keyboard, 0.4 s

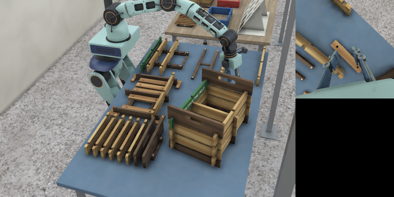R 386 1074 1502, 18 98 9, 58 -3 -81, 48. Base. Camera 1944, -4 61 79, 100 7 0

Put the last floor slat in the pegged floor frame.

> a1 w5 k4 q15 j5
